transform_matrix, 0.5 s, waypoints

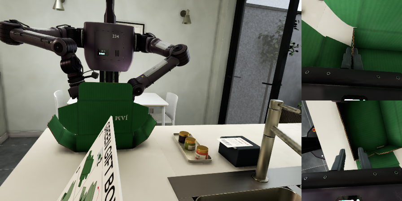R 437 -91 132, 1 30 -95, 99 -15 -4, 30. L 520 101 47, 79 6 -61, 7 -100 0, 2. Base. Camera 1302 9 388, -95 21 -22, 20 98 7
right matrix: 0.155 0.988 0.011 0.437 0.941 -0.151 0.302 -0.091 0.300 -0.036 -0.953 0.132; gripper: 0.030
left matrix: 0.604 0.073 0.793 0.520 0.046 -0.997 0.056 0.101 0.795 0.002 -0.606 0.047; gripper: 0.002
base: 0.000 0.000 0.000

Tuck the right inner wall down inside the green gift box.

right matrix: 0.602 0.789 0.123 0.459 0.703 -0.597 0.386 -0.160 0.378 -0.146 -0.914 0.161; gripper: 0.062
left matrix: 0.621 0.065 0.781 0.520 0.041 -0.998 0.051 0.100 0.783 0.001 -0.622 0.039; gripper: 0.003
